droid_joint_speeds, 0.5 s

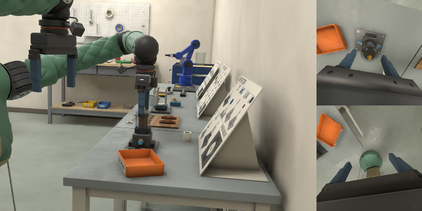R joints 120 49 -89 126 -61 97 -95, 541 -145 1060, 0 0 -100, -10 -100 0, 110. L joints 124 56 -111 122 109 -87 -108, 623 251 945, 0 0 -100, -18 98 0, 73. Torso joints 454. Camera 1039 -846 1166, -31 93 -17, 95 32 5

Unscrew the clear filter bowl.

[0.00, 0.00, 0.00, 0.00, 0.00, 0.00, 0.00, 0.00, -0.08, 0.01, -0.06, 0.04, -0.11, 0.09, -0.24, 0.35, 0.000]
